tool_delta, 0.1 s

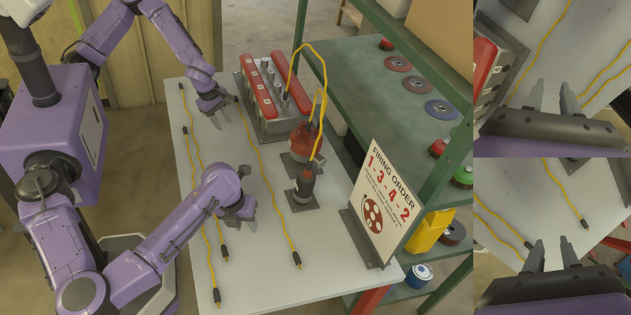R 30 812 518, 29 95 9, 93 -26 -25, 33. L -41 807 914, 30 95 2, -75 25 -61, 33. Base. Camera 935, 0 73 68, 100 -1 0

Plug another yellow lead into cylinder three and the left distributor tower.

R462482501507482482500 L460526501493481517500 B500500500
